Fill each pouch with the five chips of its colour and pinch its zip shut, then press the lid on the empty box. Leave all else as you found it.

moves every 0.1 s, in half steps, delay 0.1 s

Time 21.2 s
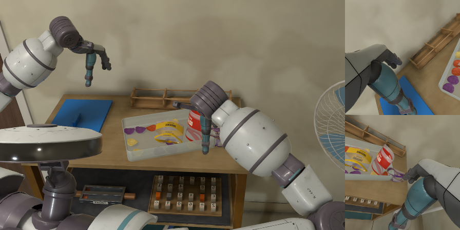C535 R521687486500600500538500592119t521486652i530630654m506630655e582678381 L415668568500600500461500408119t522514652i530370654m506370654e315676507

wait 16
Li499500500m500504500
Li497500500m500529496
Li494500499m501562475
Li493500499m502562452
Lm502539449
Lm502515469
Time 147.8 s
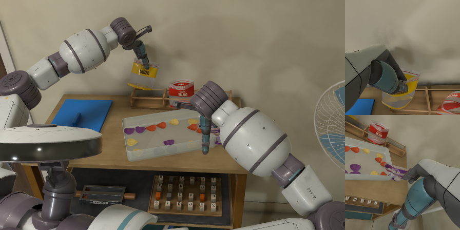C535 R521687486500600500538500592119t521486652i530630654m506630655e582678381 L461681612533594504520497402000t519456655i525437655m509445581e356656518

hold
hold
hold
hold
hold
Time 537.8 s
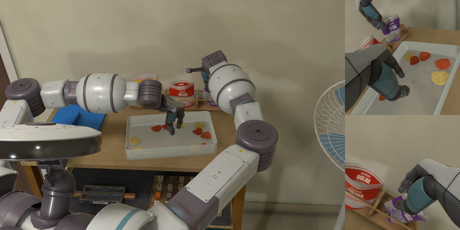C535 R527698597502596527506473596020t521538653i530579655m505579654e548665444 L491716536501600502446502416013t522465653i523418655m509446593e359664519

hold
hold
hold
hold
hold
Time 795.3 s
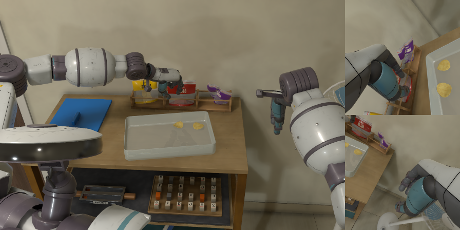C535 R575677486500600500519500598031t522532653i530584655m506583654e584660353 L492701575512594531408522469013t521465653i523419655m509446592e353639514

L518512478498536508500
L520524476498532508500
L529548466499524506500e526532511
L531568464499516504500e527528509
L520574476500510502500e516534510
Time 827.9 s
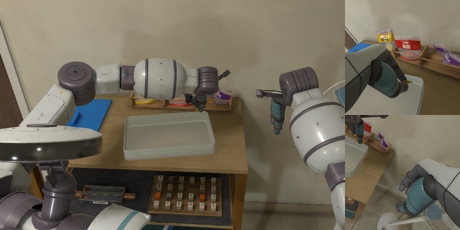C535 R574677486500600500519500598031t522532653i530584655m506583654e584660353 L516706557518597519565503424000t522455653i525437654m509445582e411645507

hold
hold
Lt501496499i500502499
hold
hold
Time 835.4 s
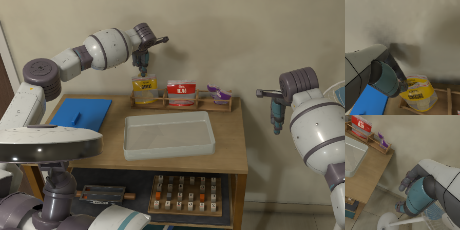C535 R574677486500600500519500598031t522532653i530584655m506583654e584661353 L455694617500600500545500411000t522454653i525436654m509445582e380644515

hold
hold
hold
hold
hold
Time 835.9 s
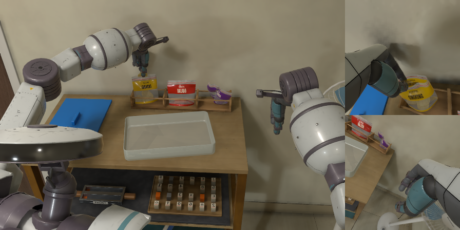C535 R574677486500600500519500598031t522532653i530584655m506583654e584661353 L455694617500600500545500411000t522454653i525436654m509445582e380644515

hold
hold
hold
hold
hold
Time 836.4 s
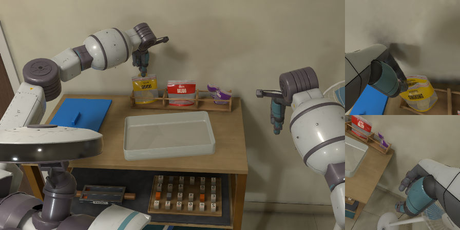C535 R574677486500600500519500598031t522532653i530584655m506583654e584661353 L455694617500600500545500411000t522454653i525436654m509445582e380644515

hold
hold
hold
hold
hold
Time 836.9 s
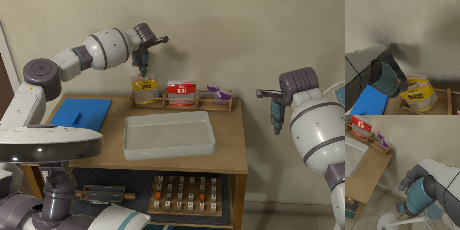C535 R574677486500600500519500598031t522532653i530584655m506583654e584661353 L455694617500600500545500411000t522454653i525436654m509445582e380644515

hold
hold
hold
hold
hold
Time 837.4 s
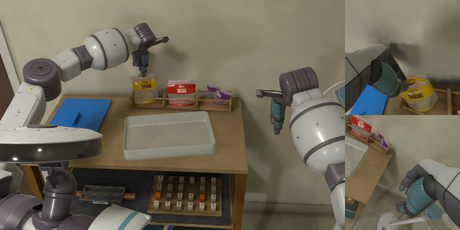C535 R574677486500600500519500598031t522532653i530584655m506583654e584661353 L455694617500600500545500411000t522454653i525436654m509445582e380644515

hold
hold
hold
hold
hold
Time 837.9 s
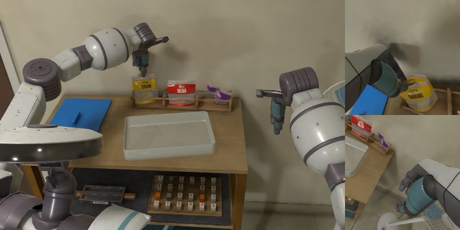C535 R574677486500600500519500598031t522532653i530584655m506583654e584661353 L455694617500600500545500411000t522454653i525436654m509445582e380644515

hold
hold
hold
hold
hold
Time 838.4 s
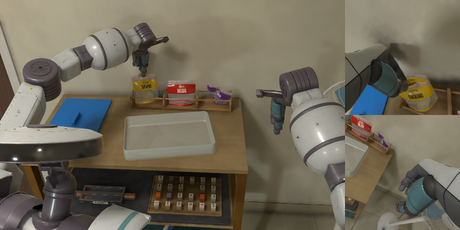C535 R574677486500600500519500598031t522532653i530584655m506583654e584661353 L455694617500600500545500411000t522454653i525436654m509445582e380644515

hold
hold
hold
hold
hold
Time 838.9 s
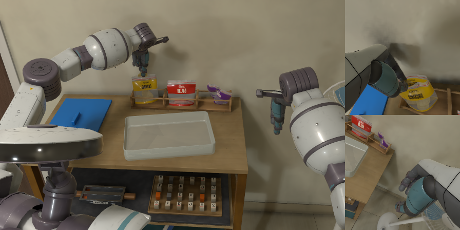C535 R574677486500600500519500598031t522532653i530584655m506583654e584661353 L455694617500600500545500411000t522454653i525436654m509445582e380644515

hold
hold
hold
hold
hold
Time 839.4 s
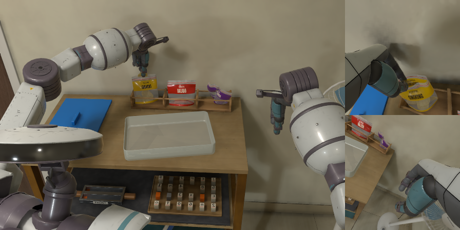C535 R574677486500600500519500598031t522532653i530584655m506583654e584661353 L455694617500600500545500411000t522454653i525436654m509445582e380644515

hold
hold
hold
hold
hold
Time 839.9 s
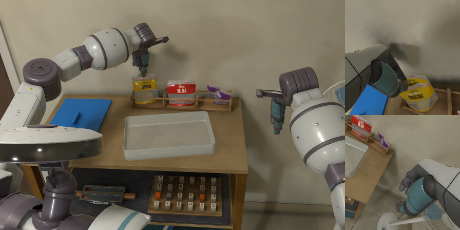C535 R574677486500600500519500598031t522532653i530584655m506583654e584661353 L455694617500600500545500411000t522454653i525436654m509445582e380644515

hold
hold
hold
hold
hold
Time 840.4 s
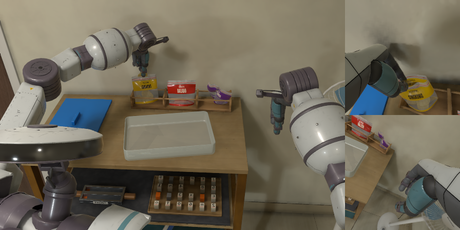C535 R574677486500600500519500598031t522532653i530584655m506583654e584661353 L455694617500600500545500411000t522454653i525436654m509445582e380644515

hold
hold
hold
hold
hold
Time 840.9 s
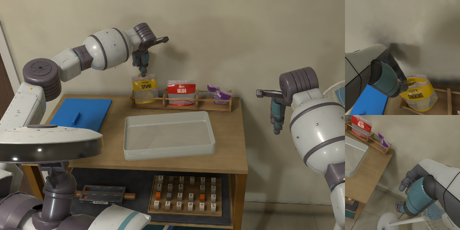C535 R574677486500600500519500598031t522532653i530584655m506583654e584661353 L455694617500600500545500411000t522454653i525436654m509445582e380644515

hold
hold
hold
hold
hold
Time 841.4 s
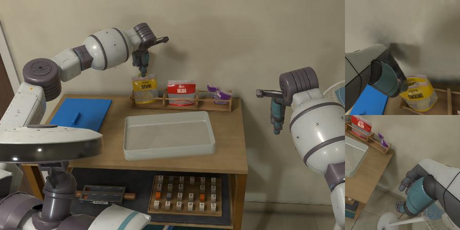C535 R574677486500600500519500598031t522532653i530584655m506583654e584661353 L455694617500600500545500411000t522454653i525436654m509445582e380644515

hold
hold
hold
hold
hold
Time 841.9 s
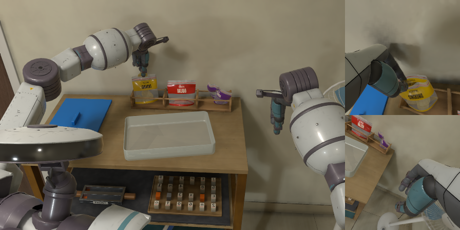C535 R574677486500600500519500598031t522532653i530584655m506583654e584661353 L455694617500600500545500411000t522454653i525436654m509445582e380644515

hold
hold
hold
hold
hold
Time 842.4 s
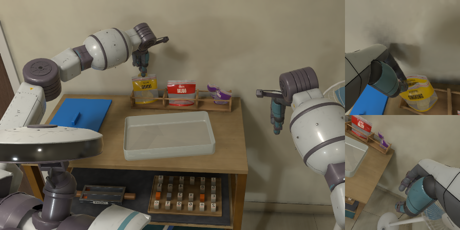C535 R574677486500600500519500598031t522532653i530584655m506583654e584661353 L455694617500600500545500411000t522454653i525436654m509445582e380644515

hold
hold
hold
hold
hold
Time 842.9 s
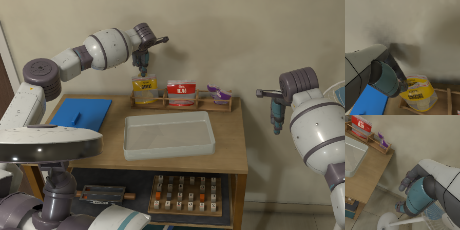C535 R574677486500600500519500598031t522532653i530584655m506583654e584661353 L455694617500600500545500411000t522454653i525436654m509445582e380644515

hold
hold
hold
hold
hold
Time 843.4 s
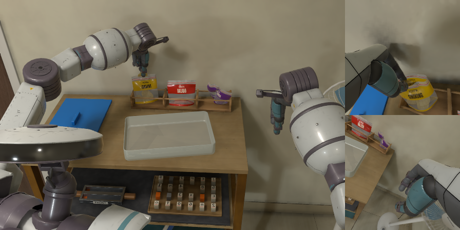C535 R574677486500600500519500598031t522532653i530584655m506583654e584661353 L455694617500600500545500411000t522454653i525436654m509445582e380644515

hold
hold
hold
hold
hold
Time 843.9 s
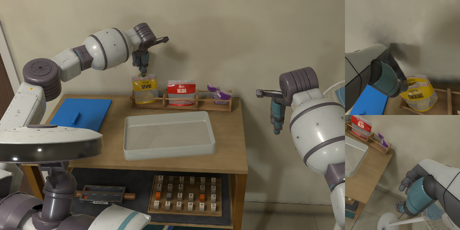C535 R574677486500600500519500598031t522532653i530584655m506583654e584661353 L455694617500600500545500411000t522454653i525436654m509445582e380644515

hold
hold
hold
hold
hold
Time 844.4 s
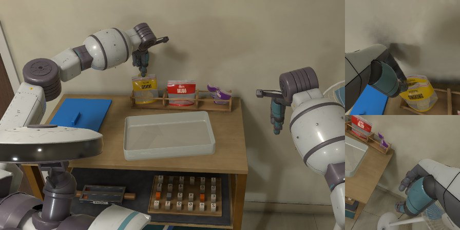C535 R574677486500600500519500598031t522532653i530584655m506583654e584661353 L455694617500600500545500411000t522454653i525436654m509445582e380644515

hold
hold
hold
hold
hold
